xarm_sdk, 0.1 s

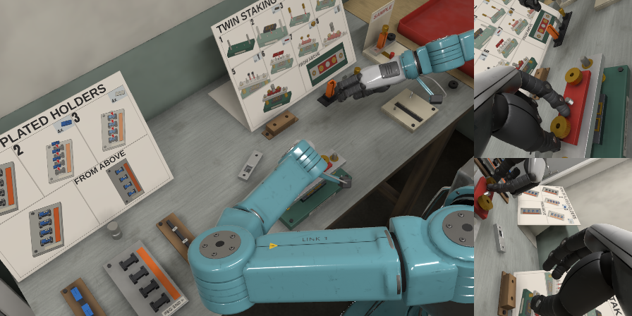R 477 -89 172, 51 18 -84, 32 87 38, 33, tips 15 23 124, 24 71 125, 6 71 125. L 413 129 111, 1 0 -100, -71 70 -1, 4, tips -1 -34 124, 30 -60 125, 7 -44 69. Base. Camera 29 614 1006, 46 -37 -81, -64 -77 -2
right.set_servo_cartesian([476.8, -88.7, 171.6, 155.5, 22.4, 149.8])
right.set_gripper_position(296)
right.move_thumb(15.4, 22.6, 124.2)
right.move_index(24.1, 71.2, 125.0)
right.move_middle(6.2, 71.0, 125.1)
left.set_servo_cartesian([412.8, 128.7, 111.0, -179.5, 0.4, -134.7])
left.set_gripper_position(33)
left.move_thumb(-0.7, -33.6, 124.4)
left.move_index(30.2, -60.2, 125.1)
left.move_middle(6.7, -44.5, 69.2)
base.move(0.0, 0.0, 0.0)

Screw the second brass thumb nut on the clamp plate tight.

right.set_servo_cartesian([476.7, -88.7, 171.8, 155.5, 22.4, 149.8])
right.move_thumb(15.3, 22.7, 124.2)
right.move_index(24.7, 71.5, 125.0)
right.move_middle(5.6, 71.8, 125.1)
left.set_servo_cartesian([412.6, 128.5, 111.0, -179.5, 0.4, -134.8])
left.set_gripper_position(105)
left.move_thumb(8.1, -27.1, 124.4)
left.move_index(22.0, -66.7, 125.0)
left.move_middle(6.7, -44.5, 68.9)
base.move(0.1, 0.0, 0.0)
